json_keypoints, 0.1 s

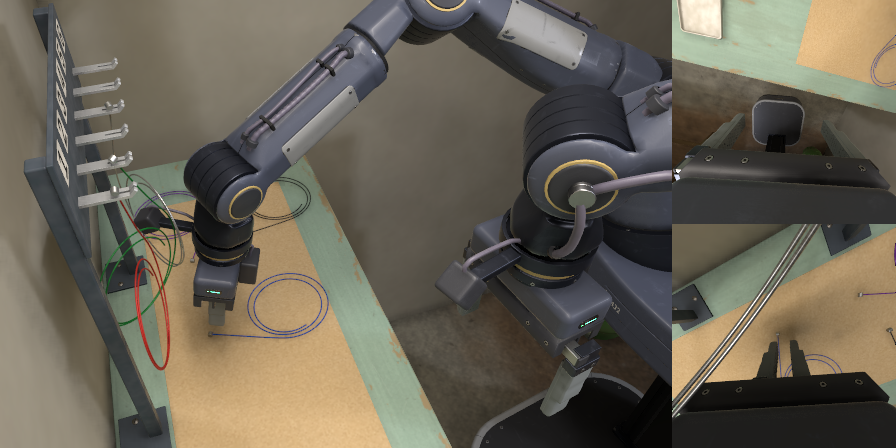R 644 -323 47, 15 -8 -99, -48 -88 0, 17. L 446 -22 214, 0 0 -100, 0 -100 0, 110. Camera 728 180 671, -33 -64 -69, -89 46 0
{"right": {"points": [625.6, -312.6, 164.8, 652.4, -306.5, 46.6, 634.7, -338.7, 46.6]}, "left": {"points": [445.7, -21.9, 334.2, 445.6, -86.6, 214.1, 445.6, 43.4, 214.3]}}

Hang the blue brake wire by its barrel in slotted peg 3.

{"right": {"points": [645.8, -313.2, 155.1, 670.0, -306.8, 36.3, 650.7, -338.1, 36.4]}, "left": {"points": [445.6, -21.4, 334.3, 445.5, -86.3, 214.2, 445.5, 43.7, 214.4]}}
